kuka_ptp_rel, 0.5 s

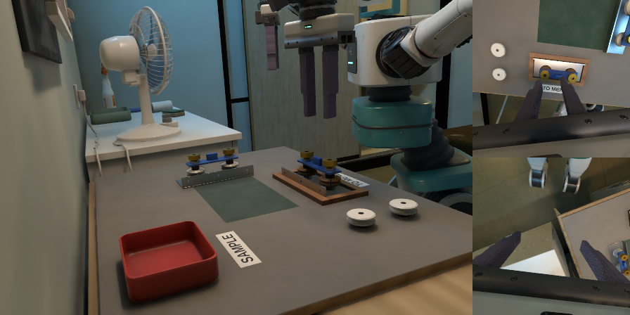R joints 131 10 -94 84 -50 97 -104, 372 8 254, 0 0 -100, 0 100 0, 128. L joints 44 115 -23 119 118 -101 -117, 261 453 171, 0 0 -100, 71 -71 0, 38. Torso joints 216. Base. Camera 295 1189 273, 17 -95 -24, -98 -16 -8

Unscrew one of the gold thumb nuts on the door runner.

R: PTP_REL {A1 0.05, A2 -0.01, A3 0.04, A4 -0.08, A5 0.04, A6 0.08, A7 -0.02}
L: PTP_REL {A1 11.12, A2 2.34, A3 -18.03, A4 4.80, A5 -4.88, A6 5.77, A7 -37.38}
